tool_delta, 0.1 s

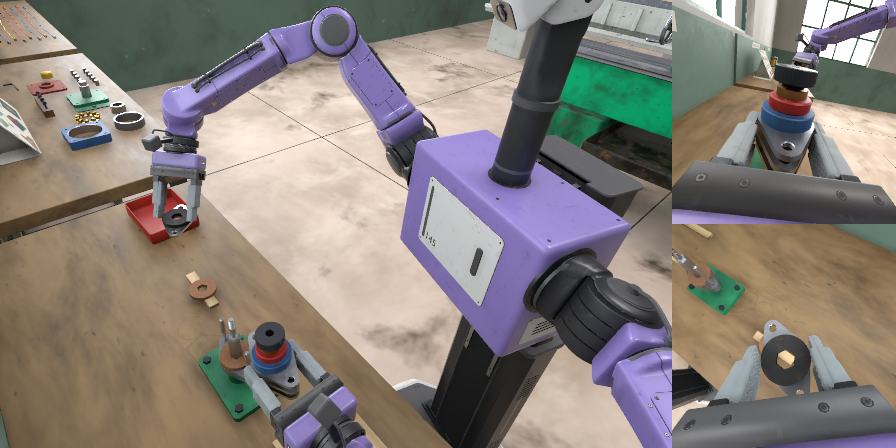R -305 534 698, -6 82 -57, -99 0 11, 58. L -64 521 345, -64 1 77, 77 0 64, 58. Base. Camera 718, 3 62 79, 100 -4 0

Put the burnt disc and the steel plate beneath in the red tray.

R434545490491499513490 L502501500500501500490 B500500500
